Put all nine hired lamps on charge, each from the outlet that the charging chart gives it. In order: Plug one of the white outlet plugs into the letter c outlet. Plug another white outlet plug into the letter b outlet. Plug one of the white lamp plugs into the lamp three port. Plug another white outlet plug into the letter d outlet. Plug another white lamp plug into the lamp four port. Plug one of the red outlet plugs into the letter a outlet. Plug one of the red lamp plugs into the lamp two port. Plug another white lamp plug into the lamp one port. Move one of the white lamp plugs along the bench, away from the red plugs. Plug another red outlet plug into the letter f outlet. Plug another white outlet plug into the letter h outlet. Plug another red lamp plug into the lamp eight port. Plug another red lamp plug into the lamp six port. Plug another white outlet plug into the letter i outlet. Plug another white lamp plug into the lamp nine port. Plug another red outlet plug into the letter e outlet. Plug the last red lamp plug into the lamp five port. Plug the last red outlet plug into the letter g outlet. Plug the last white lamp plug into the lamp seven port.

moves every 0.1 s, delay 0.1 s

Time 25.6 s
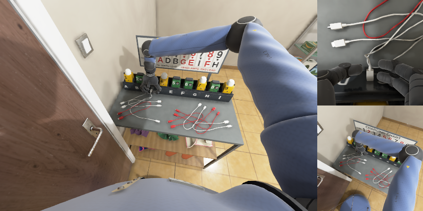C551 R485667419496600504403496523032t500472658i515527660m485527660e580544374

R496487481500498500500
R495479474500489500500
R493473470500478499500
R486473470499469499500e493474499
R478478472499464499500e481476501
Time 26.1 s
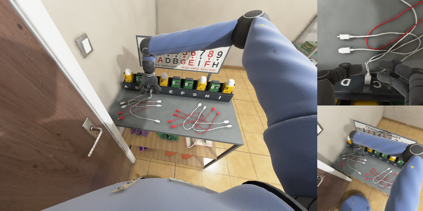C551 R483659409496600504400496506032t500472658i515527660m485527660e582538373

R472485475499461498500e474481502
R468491479499460498500e470483502
R468495484499459499500
R468496489499459499500
R468498493500459499500
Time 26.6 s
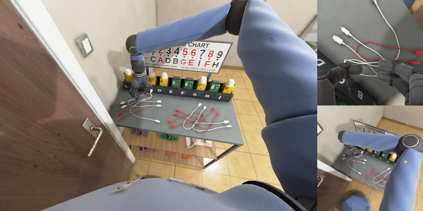C551 R467652397497600500427498432032t500472658i515527660m485527660e565526374

R468499495500459499500e461488499
R468501496500459499500e460486497
R468504495501459500500
R468508495501459500500
R468511494501460500500
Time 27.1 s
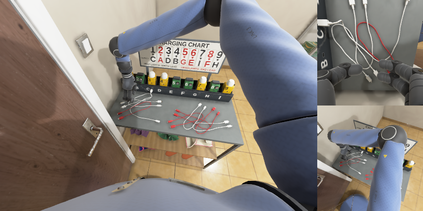C551 R450653395499600499495499400032t500472658i515527660m485527660e543519372

R472519494501462500500e460502495
R477525495501467500500e465505495
R484528496501475500500
R489527497501482501500
R494522498501491501500e494523503
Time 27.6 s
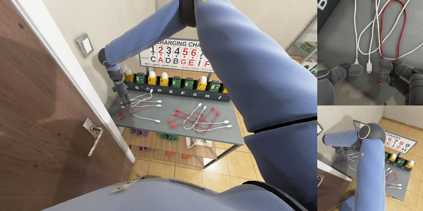C551 R438666393501600499553499415032t500472658i515527660m485527660e527522370

R496516498e501528505
R498509498e504520504
R499502498e503510502
hold
hold
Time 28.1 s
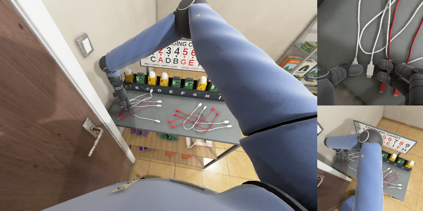C551 R436672392500600500557500418032t500472658i515527660m485527660e527530371

R500499499500499500500
hold
R500499499503500502500t500505500i500495500m500495500
R500500498507499505500
R501502498508499505500
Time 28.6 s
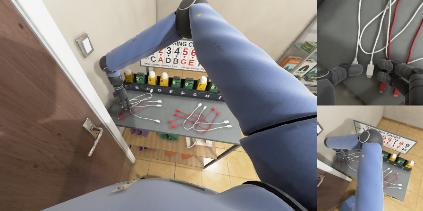C551 R437672392499600501557502418030t500473658i515526660m485526660e529530372

R501506498504500503500t500502499i500498499m500498499
R499508498t500500501i500499500m500499500
R499507499t500501499i500497499m500497499
R501503498t500505497i500494498m500494498
R503500494t500501499i500499500m500499500
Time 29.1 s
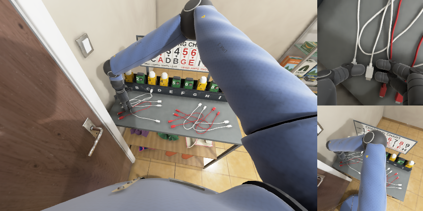C551 R437676392494600508558510419020t500478658i515521659m485520659e532531373

R504500492t500498501i500502501m500502501
R505500491i500504503
R505499490i500504502m500502501
R505499490t500500501i500503502
R503501494498500498500t500500501i500503501
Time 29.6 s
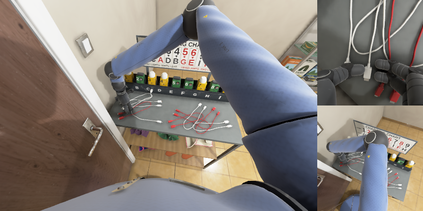C551 R439676388494599508558510419021t500477658i515520660m485521660e534531373

R499502500493500495500
R497502502492500495500
R498501501496500497500
R499500500
Ri500500501
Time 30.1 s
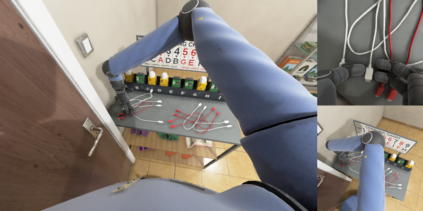C551 R439676387500600500558500419022t500477659i515523660m485521660e530532372

hold
Rt500504500i500497501m500497500
Rt500505500i500495500m500495500
Ri500495500
Rt500503500i500495500m500495500
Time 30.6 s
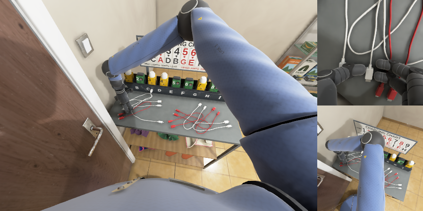C551 R439676388500600500558500419016t500481659i515520660m485518660e530532372

Rt500498500i500495500m500501500
Ri500495500m500501500
Ri500495500
Ri500495500
Ri500495500
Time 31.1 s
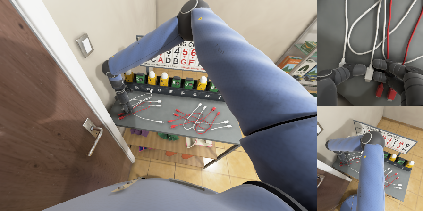C551 R439676388500600500558500419013t500480658i515514660m485517660e530532372

Ri500495500
Ri500495500
Ri500495500
Rt500503499i500498499m500498499
Rt500510496i500494496m500493497
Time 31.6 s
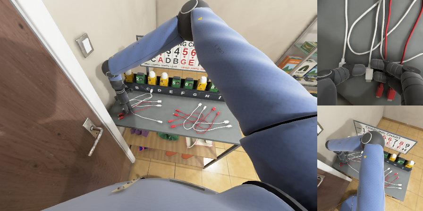C551 R439676388500600500558500419012t500479659i515508660m485517660e530532373

Rt500516492i500490493m500488494
Rt500517491i500487492m500487493
R500498500m500487494
R500490500500501500500
R500480500500504500500t500513493i500488493
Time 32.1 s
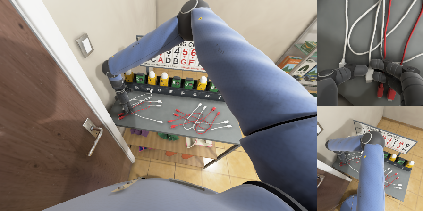C551 R439676388500600500558500418006t500484657i515508659m485516660e530532372

R504473503500516500500t500510495i500490495m500489495
R509474506500529500500m500491496e515494502
R514480509500538499500t500510495i500490495e519500503
R516485512500541499500t500511495i500489494m500490495
R516490512500543500500t500511494m500489495
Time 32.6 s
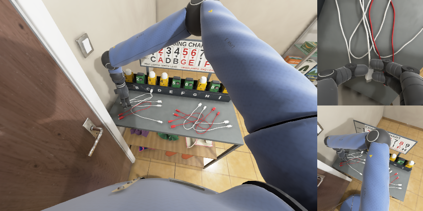C551 R443665391500600500523500403004t500485657i515508660m485515660e537528373

R516492512500544500500t500512494i500488493
R516494511499543499500i500487493m500488494
R514494512499543499500t500513493e518515503
R514496513500543500500t500514492i500486492m500487493e513502501
R514497515500543500500e509496500
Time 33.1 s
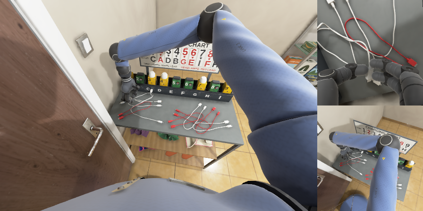C551 R453661398500600498438499421004t500485658i515508661m485515661e551536375

R513499518500543500500t500515491i500485491m500486492e511508501
R511501520500543500500e508509501
R509506521500541500500e502504500
R507508523500538500500t500516490i500484490m500485491e501511501
R505510524500528500500e498516501
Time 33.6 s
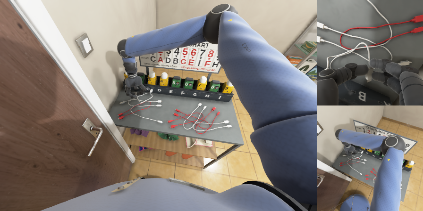C551 R459661408499600499402498482004t500485658i515508661m485515661e554536375

R504511525500518500500
R503509521501508500500
R502503517501502500500
R501502509
hold
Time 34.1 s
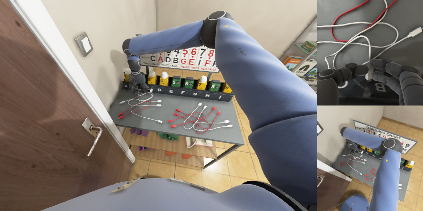C551 R461666420498600499401498512004t500485658i515508661m485515661e553541376

hold
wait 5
Rt500514492i500486492m500487493
Rt500512494i500488493m500489494
hold
hold
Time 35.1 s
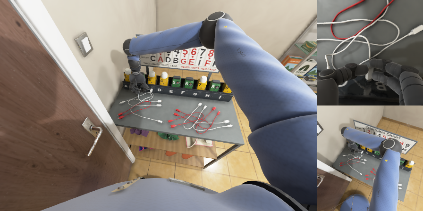C551 R462666421498600499401498512004t500485658i515508662m485515661e553541376

hold
hold
hold
hold
hold
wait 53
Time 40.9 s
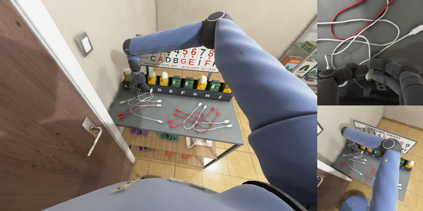C551 R462666421498600499401498512004t500485658i515508662m485515661e553541376

hold
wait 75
R497496488
R492493478500499500500
R479491474501494499500
R466492476501488499500m500488493
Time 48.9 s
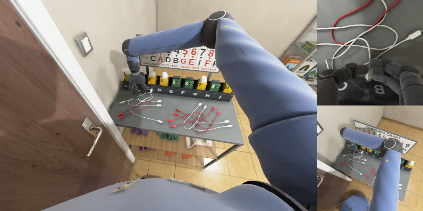C551 R460665416498600499401498511004t500485658i515508662m485515661e554541376

R457500486500484499500e457499497
R458509498500484499500e451504495
R473519508501489499500t500513493i500487492e461513495
R490524514501495500500t500514491i500486491m500486492e479518497
R499519516501498501500t500516490i500484490m500485491
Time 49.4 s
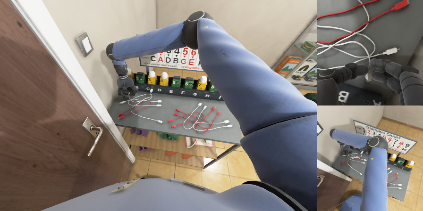C551 R442668412501600500401501487004t500485658i515508662m485515661e535541374

R501512513m500484491
R500505506
hold
hold
R499499500500500500500
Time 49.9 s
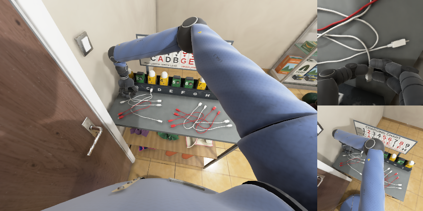C551 R442673418500600500401500485004t500485658i515508661m485515661e532545374

hold
hold
hold
hold
hold
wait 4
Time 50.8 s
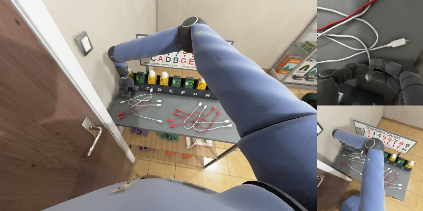C551 R442673417500600500401500485004t500485658i515508662m485515661e532544374

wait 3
Rt500515491i500486491m500486492
Rt500505495i500498495m500495495
Rt500493500i500513498m500507498
Rt500487501m500512499
Rt500485502i500518500m500513500
R500498499t500491501i500511500m500508500
Rt500498500i500506501m500502500
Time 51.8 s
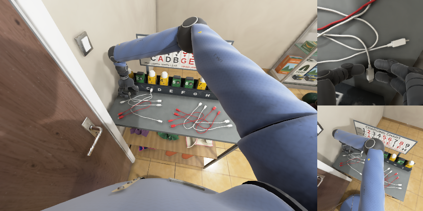C551 R442673417500600500401500485030t500472659i515523660m485526660e532544373

hold
hold
hold
R499497499
R500495499
